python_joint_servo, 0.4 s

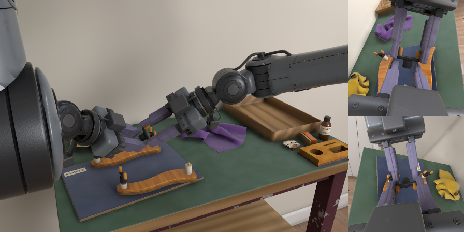R joints -22 14 -15 101 -47 -17 -43, 296 -10 156, 32 79 -52, 86 -1 51, 39. L joints -21 1 1 94 -62 -23 -53, 305 20 142, 30 -80 -52, -87 0 -50, 28. Torso joints 741. Base. Camera -294 221 480, 82 -41 -41, -44 -90 0
right.servo_j([-0.384, 0.247, -0.265, 1.754, -0.815, -0.289, -0.758])
right.gripper.move(0.039)
left.servo_j([-0.371, 0.019, 0.010, 1.637, -1.080, -0.396, -0.924])
left.gripper.move(0.028)
torso.move(0.741)
base.move(0.000, 0.000, 0.000)

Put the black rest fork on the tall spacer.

right.servo_j([-0.402, 0.293, -0.248, 1.841, -0.838, -0.421, -0.656])
right.gripper.move(0.029)
left.servo_j([-0.410, -0.014, 0.077, 1.757, -1.137, -0.576, -0.463])
left.gripper.move(0.056)
